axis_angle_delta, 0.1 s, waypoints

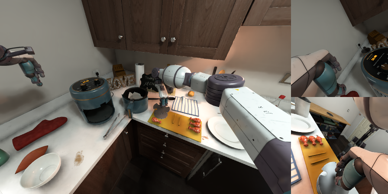R 748 -138 1031, 0 0 -100, -99 -15 0, 16, tips 21 38 153, 34 71 154, 9 77 154. L 599 550 1330, 21 13 -97, -82 -51 -25, 49, tips 22 -23 153, 30 -93 154, 6 -93 154. Base. Head 0 36. Camera 139 0 1547, 81 0 -59, 0 -100 0

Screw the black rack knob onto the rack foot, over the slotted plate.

right position: 0.0 0.0 -0.5; rotation: -0.25 0.89 -0.38 0.2; gripper: 0.1; thumb: 0.2 1.9 -0.5; index: -0.2 -0.9 -0.4; middle: -0.1 -1.0 -0.4
left position: 0.0 0.0 0.0; rotation: 0.05 -0.61 0.79 0.1; gripper: 4.9; thumb: 0.0 0.0 0.0; index: 0.0 0.0 0.0; middle: 0.0 0.0 0.0
base: 0.0 0.1 0.0
head: -0.8 0.1
